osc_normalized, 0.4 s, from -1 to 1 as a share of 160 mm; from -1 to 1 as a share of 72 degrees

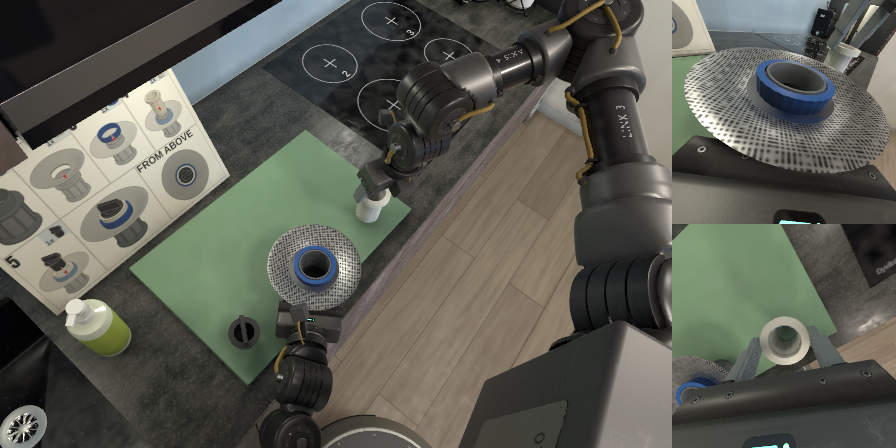R 421 -443 1022, 22 -11 -97, -47 -88 0, 65. L 432 -245 947, 45 -86 -26, -89 -46 0, 66. Camera 305 58 1722, 17 -48 -86, -85 -52 12

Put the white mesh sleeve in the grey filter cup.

[0.027, 0.354, 0.389, 0.009, 0.011, 0.186, -0.10, 0.000, 0.000, 0.000, 0.000, 0.000, 0.000, 0.10]
